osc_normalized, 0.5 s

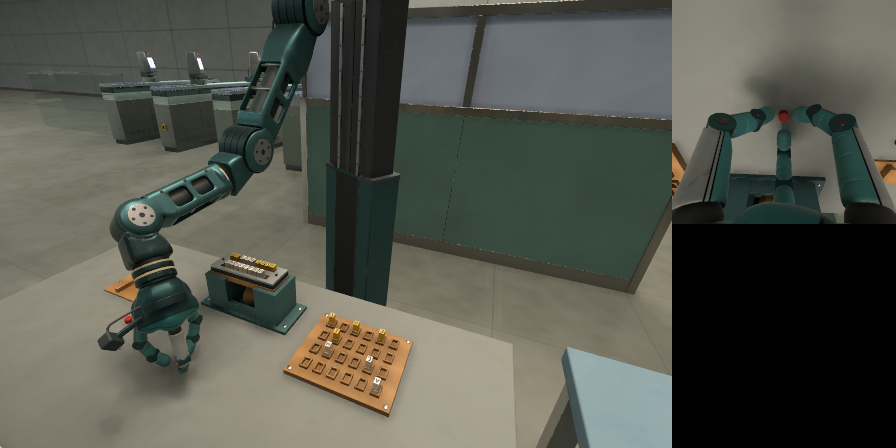R 498 259 24, 0 0 -100, 6 -100 0, 26, tips 0 -22 152, 18 11 152, -18 11 152. Base. Camera 526 756 486, -53 -73 -43, -81 58 2

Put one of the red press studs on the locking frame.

[-0.001, -0.001, -0.053, 0.000, 0.000, 0.000, 0.66, 0.000, 0.006, 0.001, -0.010, -0.005, 0.000, 0.010, -0.005, 0.000, 0.000, 0.000, 0.000]
